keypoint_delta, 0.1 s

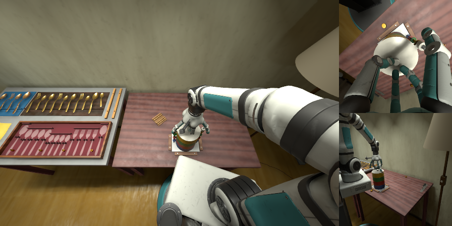R 110 605 301, 0 100 0, 0 0 100, 20, tips 0 -17 147, 89 -29 145, 11 15 146, -11 15 146, -90 -29 145. Base. Camera 847, 0 84 54, 100 0 0

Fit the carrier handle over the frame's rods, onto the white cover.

R520474503497499496503499505t500498500i516495491m500500500r500500500l487496492
